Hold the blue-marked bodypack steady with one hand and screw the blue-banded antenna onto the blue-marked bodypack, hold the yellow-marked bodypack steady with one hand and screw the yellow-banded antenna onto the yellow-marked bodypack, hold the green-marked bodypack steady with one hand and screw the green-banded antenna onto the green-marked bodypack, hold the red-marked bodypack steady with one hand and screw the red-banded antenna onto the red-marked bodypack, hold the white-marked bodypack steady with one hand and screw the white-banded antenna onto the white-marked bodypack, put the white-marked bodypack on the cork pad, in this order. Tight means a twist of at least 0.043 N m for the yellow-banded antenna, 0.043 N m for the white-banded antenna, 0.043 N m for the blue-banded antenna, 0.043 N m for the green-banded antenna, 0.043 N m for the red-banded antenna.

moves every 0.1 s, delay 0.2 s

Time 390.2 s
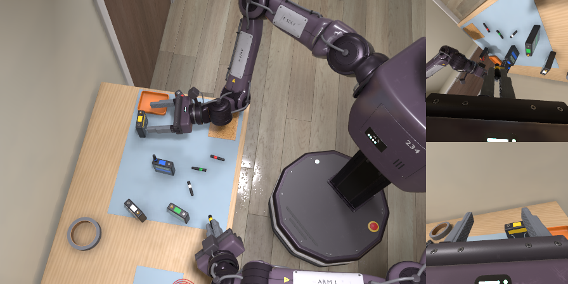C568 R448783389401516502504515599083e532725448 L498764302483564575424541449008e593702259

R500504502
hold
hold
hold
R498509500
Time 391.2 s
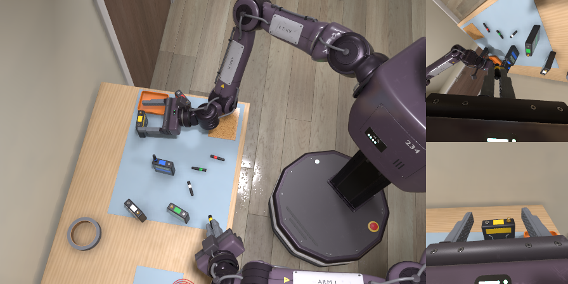C568 R440797394402517508508499600083e528729442 L498764302483564575424541449008e593702259

R496513500
R499507500500500500460
R501502500500500500460
R502499500500500500460
hold
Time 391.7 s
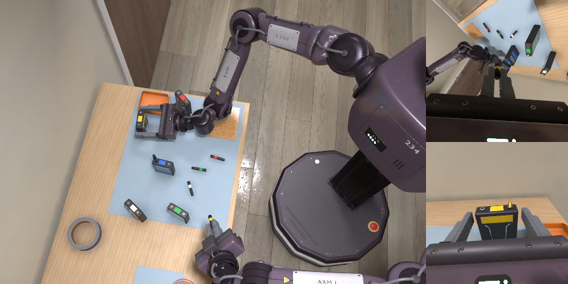C568 R437806394402517508508500600083e526735436 L498764302483564575424541449008e593702259

R501498500500500500460
R501498500500500500490
R501498500500500500490
R501498500500500500490
hold
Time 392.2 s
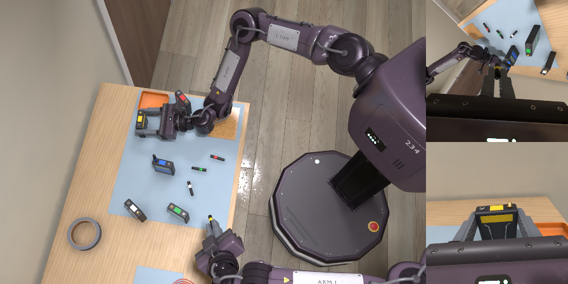C568 R437807394402517508508500600064e526735437 L498764302483564575424541449008e593702259

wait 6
R502498499
R502497499
L502499500
hold
hold
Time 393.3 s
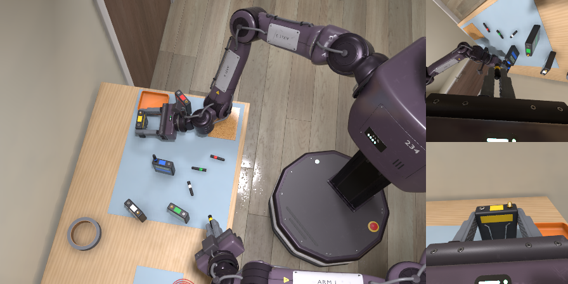C568 R437806394402517508508500600064e526735437 L498764302483564575424541449008e593702259

R501495500 L502499502502494493500
R501490500 L502500504504488484500
R502483499 L501500506506481476500
R504477497501500500500 L501500507507476470500
R509472494504498499500 L502500507508474467500
R514470489507496497500 L502500508508474466500
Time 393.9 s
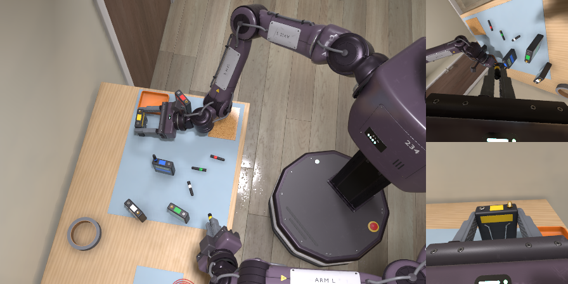C568 R437802394402517508508500600064e527733439 L498764304484563576445558440008e591704260

R520471484510494496500 L502500509508475466500
R524474479513492496500 L502500509508475466500
R527479476514491495500 L502500508507475465500
R528482475515490495500 L502500507507475465500
R529486474516489495500 L502500508507475466500
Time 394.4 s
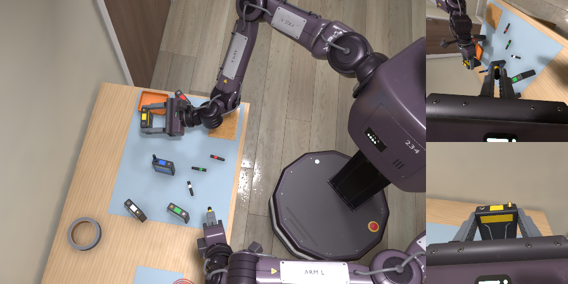C568 R445788387403523503499484599064e530724446 L497765308486561578524579443008e587708266

R530489473516489495500 L502500509507475466500
R531492472515488496500 L502500509506476465500e491503519
R531494472515488496500 L503501508506476464500e495502513
R531496472515488497500 L503500508506476465500e497502507
R532497471515487497500 L503500508506476465500e499502503
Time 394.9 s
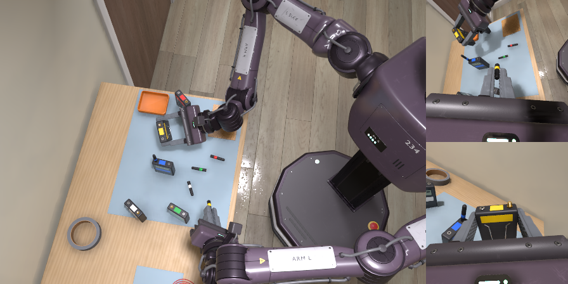C568 R460781372406533491477457587064e533720450 L497765312489559580588544480008e582711276

R532500471515487497500 L503501508506476464500e499503504
R532500471514487498500 L502500508505476464500e498502506
R532502470513486498500 L502500509505476464500e498502505
R532503470513487498500 L502500508505476463500e499502503
R532504470513487499500e488505485 L502500507505477463500e499502503
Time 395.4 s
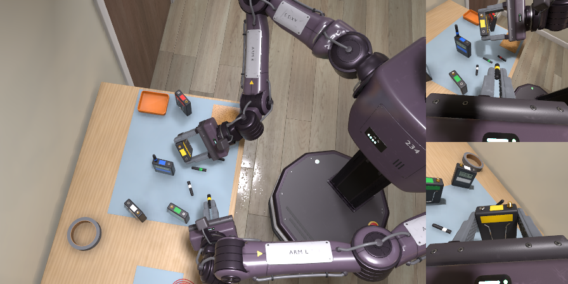C568 R477780357412543480455437563064e531722448 L496766317492557582594477525008e581712278

R531504470512487499500e488505484 L502499507505477463500e499502503
R526501472509490500500e490508484 L503500508504477463500e497502507
R521499475506493500500e493511487 L503501508504478465500e497504507
R514497482503496500500e497512492 L502500506503483474500e498503505
R508496490e501511497 L502499504502490484500e499501503
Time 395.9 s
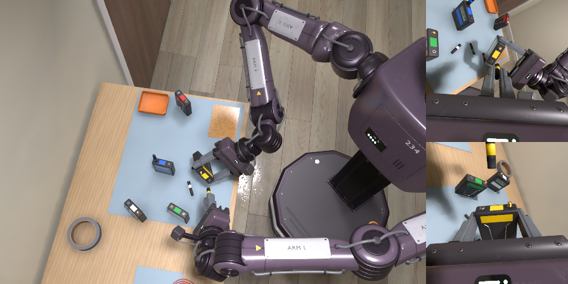C568 R491782340419551471442427535064e525725440 L496766321495555584539424552008e580712279

Re501507499 L503499502501495492500
hold
R502500500
hold
hold
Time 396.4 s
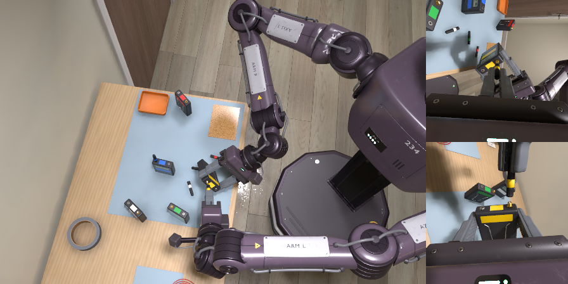C568 R495781335420552469440426531064e524728438 L496767323495554584506416554008e580713279

hold
R502500501
R503501501 L504499500
hold
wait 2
L501500503500501500500
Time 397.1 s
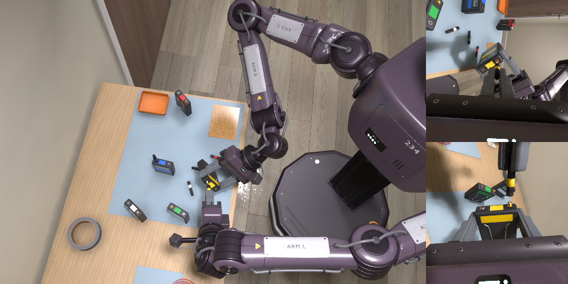C568 R495781335420552469440426531064e524728437 L496767323495554584506416554008e581713279

L499502506e496503511
L500503507e498503506
L502502505500500500500e499503503
Le499503502
hold
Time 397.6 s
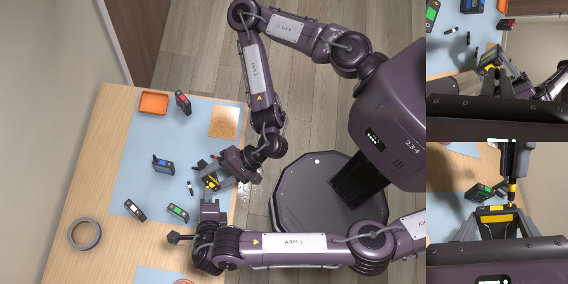C568 R495781335420552469440426531064e524727437 L495768325496554584506416554008e580713281

hold
hold
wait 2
R502500500 L503500501
L505500501
hold
